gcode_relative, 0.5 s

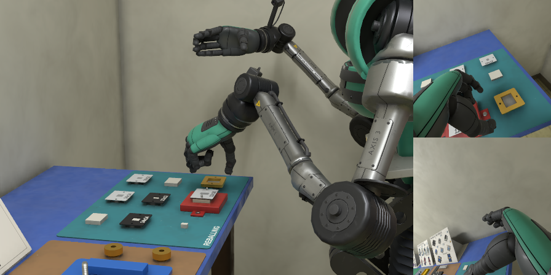R 399 -293 283, 22 97 -14, 97 -19 17, 96, tips 15 -12 123, 21 106 124, 4 106 125, -13 107 122, -28 104 102. L 390 -4 58, -3 -37 -93, -100 8 1, 37, tips 15 -11 124, 15 -83 125, 6 -43 74, -10 -40 66, -21 -39 59. Camera 235 1215 420, 13 -96 -24, -99 -13 -1

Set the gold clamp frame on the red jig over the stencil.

T2 G91 G1 X-3.6 Y-41.3 Z-16.0 A-13.3 B1.0 C0.8 S38.6
T2 M100 (index) 0.0 1.2 0.1
